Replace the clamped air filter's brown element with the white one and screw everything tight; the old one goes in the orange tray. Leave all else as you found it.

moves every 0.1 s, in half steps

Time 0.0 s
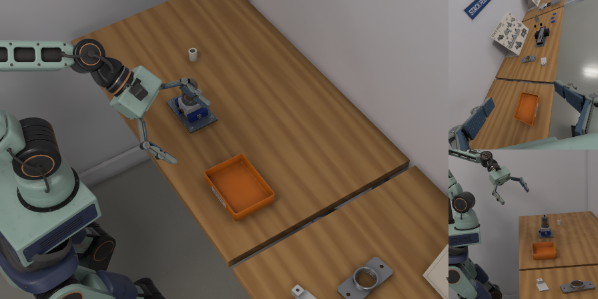C551 R473794501573565480453526416138e341728487

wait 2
R501500502
R503500508503498501500
R503502512
R504502517506498501500e512496489
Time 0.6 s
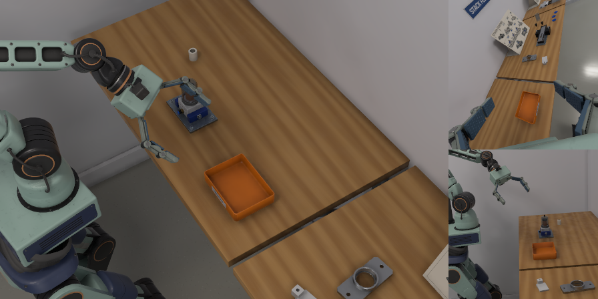C551 R473794502573565481454527416138e341727487

R506500523507498503500e515496483
R507500524508496502500e518496483
R507502532509496503500e519494482
R507504536511494505500e524492482
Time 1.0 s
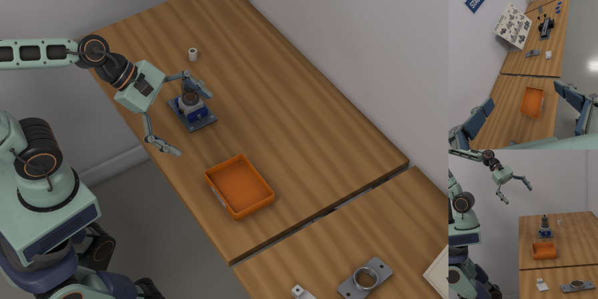C551 R475794508572568487455532416138e345726484

R508504540512494504500e527494482
R507502543512494504500e528492481
R506502549513494505500e534492482
R507504553514494507500e538492481
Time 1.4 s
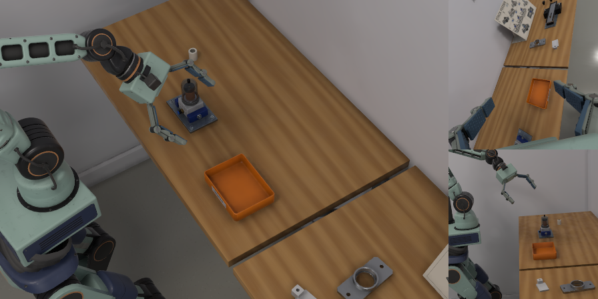C551 R476795518570571496457538418138e352724480

R505506557513494508500e540492485
R503508558513492508500e544490487
R505510557511492509500e549488491
R506518552507494514500e555486499
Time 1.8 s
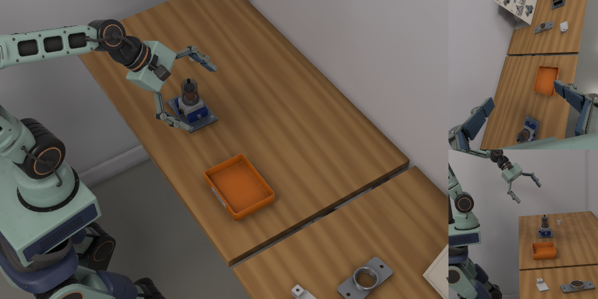C551 R477796529566575505459542419138e362722477

R507526543500494517500e561486512
R510538525489496519500e567484527
R516550502480498523500e570480547
R520554479472504523500e569482567
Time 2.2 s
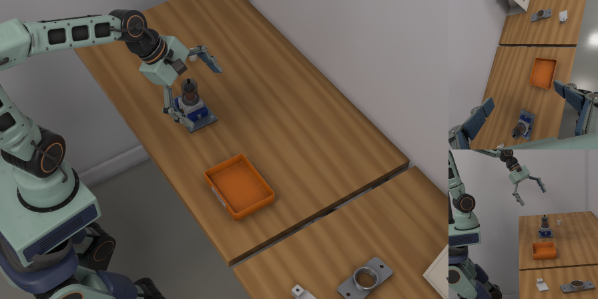C551 R479803536554584504456533417138e377718484

R519548463470514523500e561486580
R514534464476532518500e550492589
R509518482491556508500
R504508507508570497500
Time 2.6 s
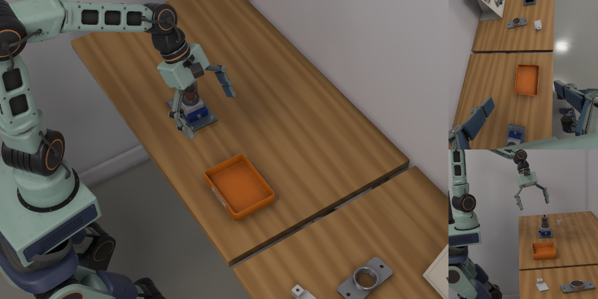C551 R483813530537590477432509427138e388716503

R498502526518572490500
R496502537524570486500
R496502544526566485500
R492502546526568485500
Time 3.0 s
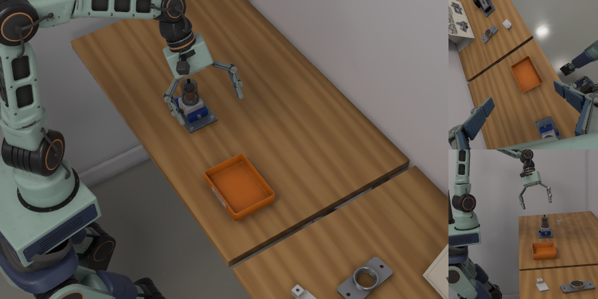C551 R483813537531591474406525475138e391717512

R492502546527568487500
R492502546528566488500
R488504547527566489500
R488506549525566490500e511504517
